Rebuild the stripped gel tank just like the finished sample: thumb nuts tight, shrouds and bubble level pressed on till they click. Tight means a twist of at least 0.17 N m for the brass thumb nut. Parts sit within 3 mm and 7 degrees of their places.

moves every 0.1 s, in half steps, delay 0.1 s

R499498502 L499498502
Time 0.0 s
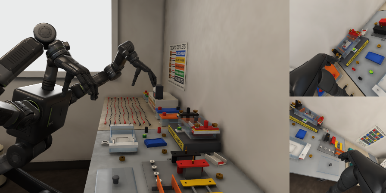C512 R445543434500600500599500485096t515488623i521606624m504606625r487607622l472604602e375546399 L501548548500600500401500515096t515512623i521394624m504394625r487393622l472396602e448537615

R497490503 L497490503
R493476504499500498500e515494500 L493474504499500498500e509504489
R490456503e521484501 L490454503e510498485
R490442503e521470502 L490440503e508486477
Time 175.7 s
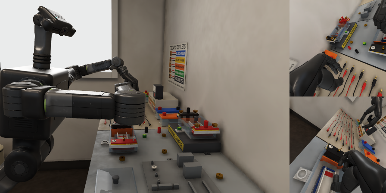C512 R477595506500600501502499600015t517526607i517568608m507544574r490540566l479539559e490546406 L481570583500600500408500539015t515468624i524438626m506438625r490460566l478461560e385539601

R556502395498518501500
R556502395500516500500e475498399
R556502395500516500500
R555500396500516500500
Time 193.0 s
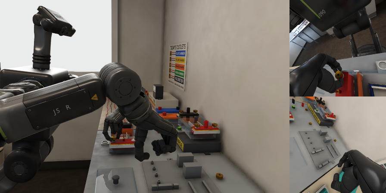C512 R507569370500600500580500560010t518529606i518565608m506544574r490540566l479539560e420542328 L470596471502600497579501561023t514472624i524435625m507433625r490457557l478458551e466562555

Lt501506500r500502507l501502506
Lm500498501l500500504
L499490502r500500504
L499476502r500500502l500500502
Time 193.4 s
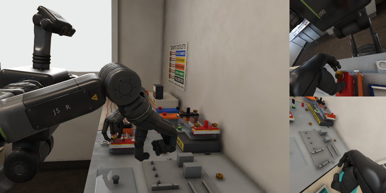C512 R507569370500600500580500560010t518529606i518565608m506544574r490540566l479539560e420542328 L470596471502600497579501561037t515479624i524427625m507427625r490460563l479460557e466562555

L505464509500496500500r500500502e504474505
L517458518500492500500
L540468539500486500500l500500501
L560484560500478500500
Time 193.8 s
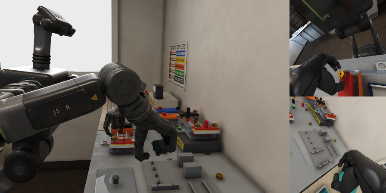C512 R507569370500600500580500560010t518529606i518565608m506544574r490540566l479539560e420542328 L472590473502600497577500564038t515480624i524427625m507426626r490460566l478460558e466559557

L577500578500472500500l500501501
L583506583502468501500
L585508585502468501500e477492535
L585508583502470499500e481490530
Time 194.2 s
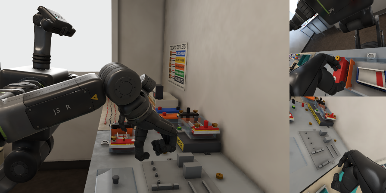C512 R507569370500600500580500560010t518529606i518565608m506544574r490540566l479539560e420542328 L487590487501600498564501577038t515480624i524427625m507426626r490460566l478461559e462558564

L583508583500470500500e485490523
L583508583500470500500
L583506583502470499500
L582508581502470499500
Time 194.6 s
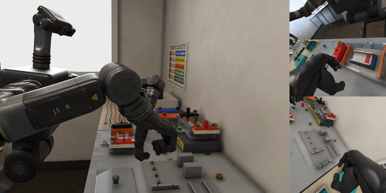C512 R507569370500600500580500560010t518529606i518565608m506544574r490540566l479539560e420542328 L502591501501600498549501587038t515480624i524427625m507426626r490460566l478461559e459556569

L582508581502470499500
L582508581502468499500
L582516579502470499500
L574530573500472500500e520494476
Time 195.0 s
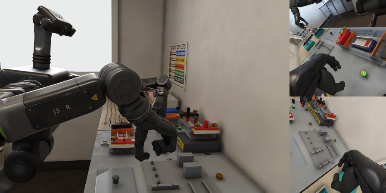C512 R507569370500600500580500560010t518529606i518565608m506544574r490540566l479539560e420542328 L520594518500600499528500596038t515480624i524427625m507426626r490460566l478461559e459555569

L557548557500480500500e520502474
L535560536502488499500
L517560516502494499500
L504550505
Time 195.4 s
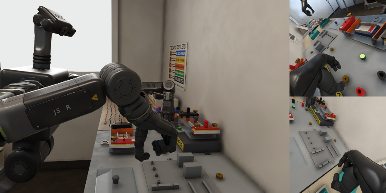C512 R507569370500600500580500560010t518529606i518565608m506544574r490540566l479539560e420542328 L530603528500600500516500599038t515480624i524427625m507426626r490460566l478461559e463556564

L499532502
L498516501
hold
hold
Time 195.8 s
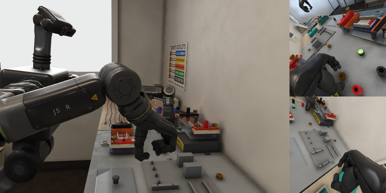C512 R507569370500600500580500560010t518529606i518565608m506544574r490540566l479539560e420542328 L531609528500600500515500599038t515480624i524427625m507426626r490460566l478461559e463559562

hold
L496512501t500498501i500501501m500503500
L497524503t500493501i499507501m500509500
L497522503t500489500i499511500m500513499
L499510502t500493500i500507500m500505500
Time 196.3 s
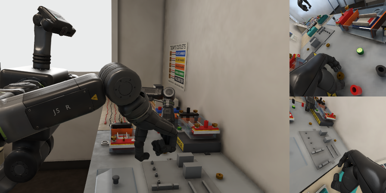C512 R507569370500600500580500560010t518529606i518565608m506544574r490540566l479539560e420542328 L531613528500600500515500599030t515476625i524431626m507432626r490460566l478461559e463561562

Lt500493498i500503499m500503499
L498500501t501489497i500504499m499504498r500500497l501499498
Lt501486496i499506498m499507497
Lm499508497r500500497l501499497
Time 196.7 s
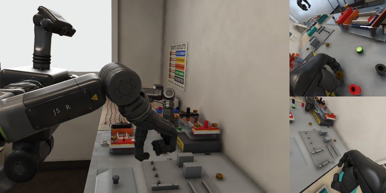C512 R507569370500600500580500560010t518529606i518565608m506544574r490540566l479539560e420542328 L531613529500600500515500599019t515469624i524436625m507436625r490460565l478461559e463561562

L498498501i499506498m500508497r500500497
Lt500487496i499506498m500508497r500500497l500500498
Lm500508497r500500497l500500498
L496488501t500486496i499506498r500500497l500500498
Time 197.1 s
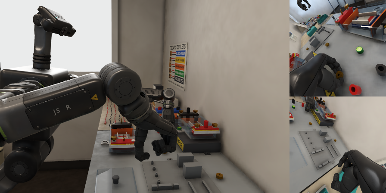C512 R507569370500600500580500560010t518529606i518565608m506544574r490540566l479539560e420542328 L531613528500600500515500599017t515469624i524438625m506437625r490460561l479460556e463561562

L494474502m500509497l500499498
L479456506500496500500r500499497l500499498
L449444510500492500500t501485496l500499498e452484569
L419438514499486498500e426484595
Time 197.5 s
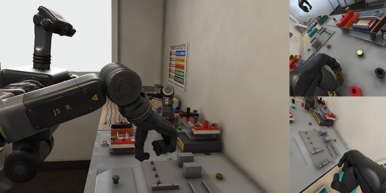C512 R507569370500600500580500560010t518529606i518565608m506544574r490540566l479539560e420542328 L528608529500600500514500599017t515469624i524438624m506437625r490459558l478459553e462560564

L397442516499482498500e408484602
L386446515498480501500t501485495r499499499l500499499
L382448516499480502500
L384448515499480502500
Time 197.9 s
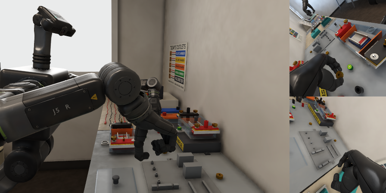C512 R507569370500600500580500560010t518529606i518565608m506544574r490540566l479539560e419542328 L509597531501600500502500600016t515469624i524438624m506437625r490459556l478458552e445557583

L386452517498482501500r500498499
L394462514498484501500
L410478512498486501500
L436500509501488502500
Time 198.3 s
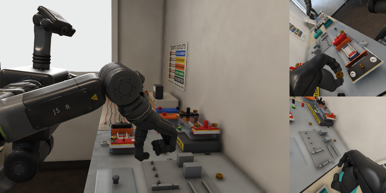C512 R507569370500600500580500560010t518529606i518565608m506544574r490540566l479539560e420542328 L488589534501600500491500600016t515469624i524438625m506437625r490457556l478458551e425554595

L466520505
L488526503
hold
hold
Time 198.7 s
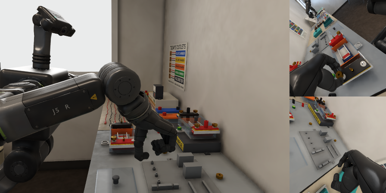C512 R507569370500600500580500560010t518529606i518565608m506544574r490540566l479539560e420542328 L482593535500600500486500599016t515469624i524438625m506437625r490457556l478458551e417553598

hold
L500498500
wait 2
L500500500
L502500499
hold
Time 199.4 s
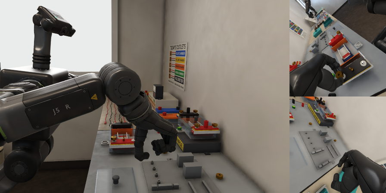C512 R507569370500600500580500560010t518529606i518565608m506544574r490540566l479539560e420542328 L482593535500600500487500599016t515469624i524438625m506437625r490457556l478458551e417553598

hold
hold
L499500502498500494500
L499500502500500492500
L497502503500500492500
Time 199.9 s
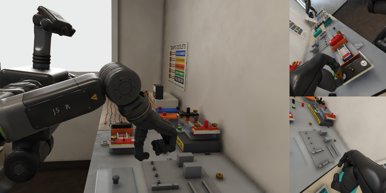C512 R507569370500600500580500560010t518529606i518565608m506544574r490540566l479539560e420542328 L483593535501600500487500599016t515469624i524438625m506437625r490457556l478458551e417553598

L498504501
L500510500e498494501
L500512500
L500512500
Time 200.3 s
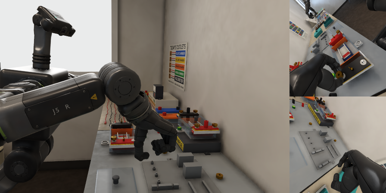C512 R507569370500600500580500560010t518529606i518565608m506544574r490540566l479539560e420542328 L482594535504600500487501599016t515469624i524438625m506437625r490457556l478458551e415553599

L498510501t500486496m500510496
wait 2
L501504502
Rt500498504i500504506m500500504
Rt500487514i498516515m499501521
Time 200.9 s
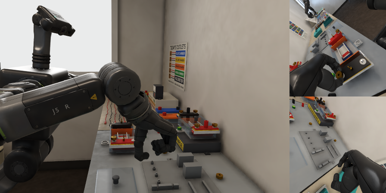C512 R507569370500600500580500560010t518529606i518565608m506544574r490540566l479539560e420542328 L482596535505600500487501599016t515469624i524438624m507437625r490457556l478458551e415552599

Rt501472518i502530517m498522542
Rt498466513i505533510m500554546
Rt499471504i506521503m500555530
Rt497484499i505512498m502543509
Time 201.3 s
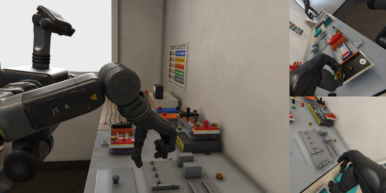C512 R507569370500600500580500560045t518510622i517588625m505552606r490540566l479539560e420542328 L482596535505600500487501599016t515469624i524438624m507437625r490457556l478458551e415552599

Ri503504499m501519500
hold
R502500506t499502501i501498500m500496500 Lt500489497i499504499m499507497
R505508534498494501500t499508502i500491501m500489500 Lt500496499i500501500m500502499
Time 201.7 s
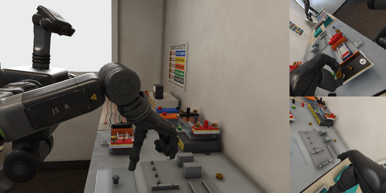C512 R507569370500600500580500560096t516488623i524604625m506605625r490540566l479539560e420542328 L482596535505600500487501599016t515469624i524438624m507437625r490457556l478458551e415552599

R512518565498486501500t500511502i500488501m500489500 Lt500501500i500499500m500499500
R516526595500480500500t500513501i500488500m500488500 L501492502t500501500i500499500
R519532607500478500500i500490500m500488500 L499476504t500502500i500498500m500498500
R518534613500478500500i500490500m500488500 L499458513500494500500t500502500i500498500m500498500
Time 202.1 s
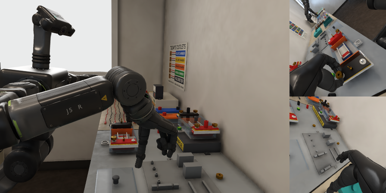C512 R509572380500600500575500566079t515498626i524592626m506593625r490540566l479539560e425542329 L482596535505600500487501599020t515471624i524437625m507435625r490457556l478458551e415552599

R518532611500478500500t500504499i500489500m500488500e575496523 L498452523500486500500t500505500i500495500m500495500r500501501l500501501
R516532612500476500500t500507499i500490500m500488500e579494530 L498454540501474502500m500496500r500501502l500500503
R517530609499476498500t500509500i500491500m500495500e580494536 L496460553501466502500r500502506l500501504
R518532613502476499500t500509500m500495500 L497466563499462502500r500501504l501502506
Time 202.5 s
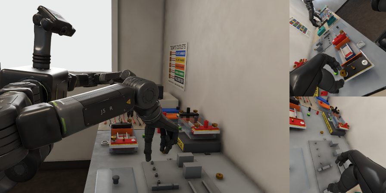C512 R513579401500600499565501576057t515506625i524579626m506578626r490540566l479539560e440542333 L482588539504600500478500598028t515475624i524432625m507431625r490458557l478458552e412550600

R518532611502478499500t500511500 L497470565498460501500i500499501r500502507l501502503
R517532609500478500500t500505499i500496499m500495499l500500499 L497474565499460502500r500501505l500501502
R517532609499478498500t502524495i499487497m500487496r500501498l500500498 L497474565501460502500r500501504l500500502
R517532609502478499500t500502500i500500499m500501500r500500501l500499500 L497474563501462502500r500500502
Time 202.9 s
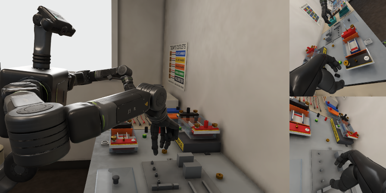C512 R517585423500600499552501586040t515518625i524573626m506573625r490540566l479539560e456543342 L482582551503600501454501589030t515476624i524430626m507430625r490460564l478460557e402546601

R517532609502478499500i500504501r500500501e576510575 L497474563500462500500
R517532609502478499500t499491502e574510581 L497474563500460500500
R517530609499478498500e566512583 L497474563498460501500l501501501
R517532607499478498500e562518589 L496472561499460502500
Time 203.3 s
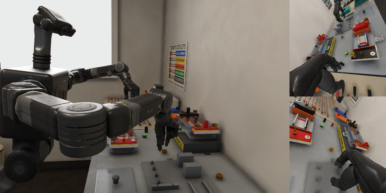C512 R520592444499600500538501592037t515521624i523573626m506573625r490540566l478538560e471545356 L482577564502600501432500573030t515476624i524430626m507430625r490460566l478460559e394544602

R517532609502476499500l501501500e557520596 L496472561499460502500
R518534603502478499500 L497476559500462500500
R516532597502480499500 L498476552500466500500
R511538578499484498500 L498480544500472500500
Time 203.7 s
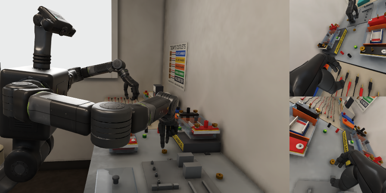C512 R524599465499600500524501597038t515520625i523574626m506574625r490540566l479539560e482549374 L482573576500600500415500553030t515476624i524430626m507430625r490460566l479461560e388542601

R507540554501488498500 L496482532500478500500
R504540528 L496488518
R503534510502498499500
R500520500
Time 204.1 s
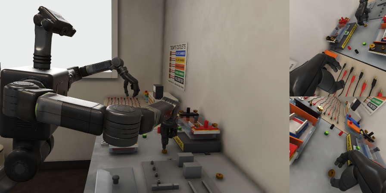C512 R526607478500600500515500599038t515520625i523574626m506574625r490540566l479539560e486554386 L481570583500600499408501539030t515476624i524430626m507430625r490460566l479461560e385541601

hold
hold
hold
hold
hold
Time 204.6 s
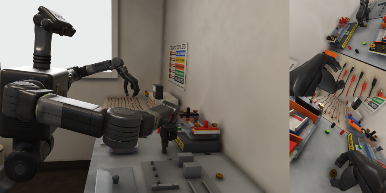C512 R526609478500600500515500599038t515520625i523574626m506574625r490540566l479539560e486556387 L481570583500600500408501539030t515476624i524430626m507430625r490460566l479461560e385541601

R499498496
R498498494 L496496495
R498498494
hold
hold
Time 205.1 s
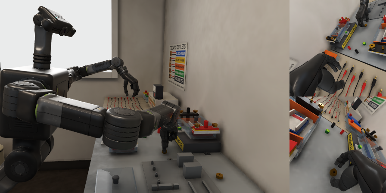C512 R527609477500600500515500599038t515520625i523574626m506574625r490540566l479539560e486556386 L481570583500600500408500540030t515476624i524430626m507430625r490460566l479461560e385541601

R499498498
hold
R499504498t500506500i500494500m500495500
R498518499t500511500i500488500m500489500
R499524498t500513500i500487500m500488500
R499518498t500503499i500497499m500499499
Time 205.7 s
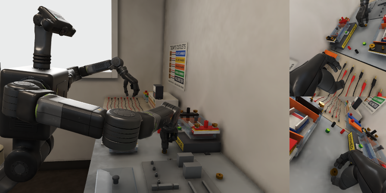C512 R527612477500600500515500599024t515527625i524566626m506567626r490540566l479539560e486557387 L481570583500600500408501540030t515476624i524430626m507430625r490460566l479461560e385541601

R499506498t501507498i500496499m500497499r500500498l500500499
Rt501513496i499494498m500495498r500500497l500500497
Rt501514496i499493498m500493498
Rr500500497l501500497
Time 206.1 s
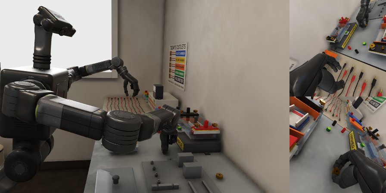C512 R527613478500600500515500599017t515531624i524562625m506564625r490540564l479539558e486558387 L481570583500600500408501540030t515476624i524430626m507430625r490460566l479461560e385541601

Rt501514496i499493498m500493497r500500497l501500498
Rr500500497l501500498
Rr500500497l500500498
Rt501515496i499493498r500500497l500500498
R498484499m500492497l500500498e502486499
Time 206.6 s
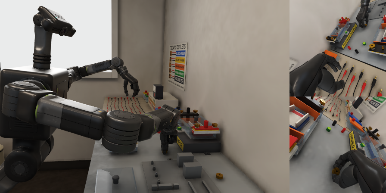C512 R527613477500600500515500599016t515531624i524562625m506564625r490540561l479539555e486558387 L481570583500600500408501540030t515476624i524430626m507430625r490460566l479461560e385541601

R492468502t501515495r500501497l500501498e504478499
R472454520i498492497e505472503
R447452539e507472511
R425454560500498500500e508470523
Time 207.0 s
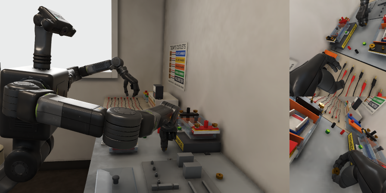C512 R525609479500600500515500599016t515532624i524562625m506564625r491541557l479540552e487555387 L481570583500600500408500540030t515476624i524430626m507430625r490460566l479461560e385541601

R411462570i499493498r499501499l500501499e511472532
R407466575e512472542
R404468574e512474551
R405466576e509474558
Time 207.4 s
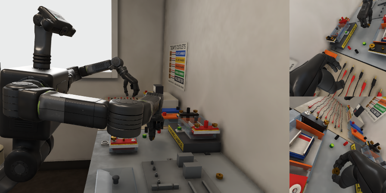C512 R512602490500600500514500599016t515532624i524562625m506564625r490541557l479541552e489549392 L481570583500600500408501540030t515476624i524430626m507430625r490460566l479461560e385541601

R404468574502498499500r500502499e509474564
R404468574
R406468573
R405468576
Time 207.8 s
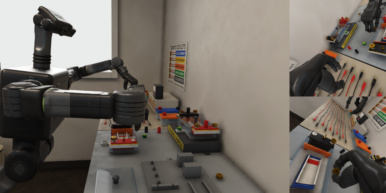C512 R494597505500600500514500599016t515532624i524562625m506564625r490542556l478541551e490544404 L481570583500600500408500539030t515476624i524430626m507430625r490460566l479461560e385541601

R404468574500498500500
R407470571
R411470570e484472587
R423486560
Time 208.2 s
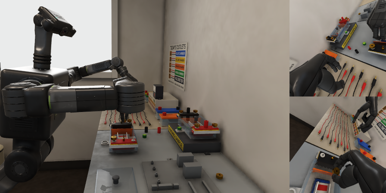C512 R474590521500600500513500599016t515532624i524562625m506564625r490543556l478541551e490540420 L481570583500600500408501540030t515476624i524430626m507430625r490460566l479461560e385541601

R438502546
R462520527
R482526511
R496520501
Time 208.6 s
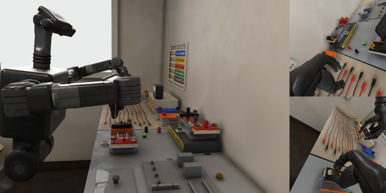C512 R462590531500600500513500599016t515532624i524562625m506564625r490543556l478541551e487538433 L481570583500600500408501540030t515476624i524430626m507430625r490460566l479461560e385541601

hold
R499500496
hold
hold
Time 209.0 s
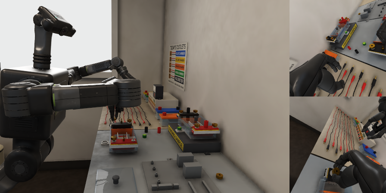C512 R461593532500600500513500599016t515532624i524562625m506564625r490543556l478541551e487540433 L481570583500600500408501540030t515476624i524430626m507430625r490460566l479461560e386541601

R499502498
R499506498498500499500
R499510498
R499510498e499518504
R499510496e499530504
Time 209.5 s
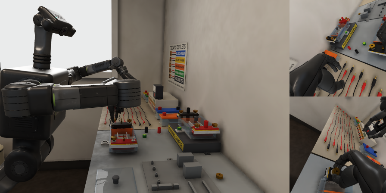C512 R461594531501600499513501599016t515532624i524562625m506564625r490543556l478541551e487541434 L481570583500600500408501540030t515476624i524430626m507430625r490460566l479461560e385541601

R499508496m499491496e499530502
Re499518502
hold
hold
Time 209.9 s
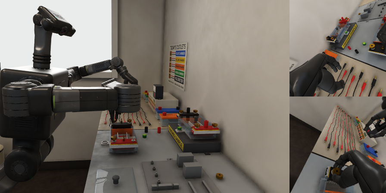C512 R461596531501600499513501599016t515532624i524562625m506563624r490543556l478541551e487545433 L481569583501600500408501540030t515476624i524430626m507430625r490460566l479461560e385541601

hold
R499504498t501511497i499495499m500494498
Rt500504499i500498499m500498499
Rt500499500i500501500m500501500
Rt500499500i500502500m500501500
Rt500498500i500502500m500502500
Rt500498500i500503500m500502500
